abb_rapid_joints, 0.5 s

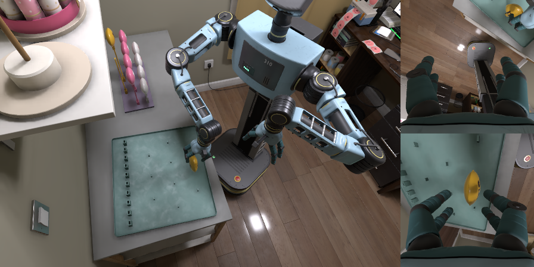R joints 85 6 -108 85 -108 77 116, 473 7 149, 22 -14 -97, -82 51 -26, 56, tips 19 -36 131, 19 36 131, -19 36 131, -19 -36 131. L joints 81 65 -59 131 -77 110 -22, 345 224 380, 0 0 -100, 0 -100 0, 112, tips 19 66 131, 19 -66 131, -19 -66 131, -19 66 131. Torso joints 789. Base. Camera 817 348 1157, -38 -35 -86, -72 70 3
T_ROB_R: MoveAbsJ [84.5,6.4,-107.9,84.5,-108.3,77.4,115.7], vmax, fine, tool0;
T_ROB_R: g_MoveTo 55.8;
T_ROB_R: Set_thumb [18.8,-36.0,130.9];
T_ROB_R: Set_index [18.6,36.0,130.6];
T_ROB_R: Set_middle [-18.6,36.3,130.7];
T_ROB_R: Set_ring [-18.6,-36.3,130.8];
T_ROB_L: MoveAbsJ [81.5,65.1,-58.8,131.4,-76.7,109.8,-22.3], vmax, fine, tool0;
T_ROB_L: g_MoveTo 111.7;
T_ROB_L: Set_thumb [18.6,66.1,131.0];
T_ROB_L: Set_index [18.6,-66.1,131.0];
T_ROB_L: Set_middle [-18.6,-66.1,131.0];
T_ROB_L: Set_ring [-18.6,66.1,131.0];
Set_torso [789.5];
Set_base [0.0,0.0,0.0];

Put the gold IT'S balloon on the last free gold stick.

T_ROB_R: MoveAbsJ [84.3,6.8,-108.2,84.7,-108.6,77.0,115.7], vmax, fine, tool0;
T_ROB_R: g_MoveTo 56.2;
T_ROB_R: Set_thumb [18.8,-36.2,130.9];
T_ROB_R: Set_index [18.6,36.3,130.6];
T_ROB_R: Set_middle [-18.6,36.6,130.7];
T_ROB_R: Set_ring [-18.6,-36.6,130.9];
Set_base [0.0,0.1,0.0];
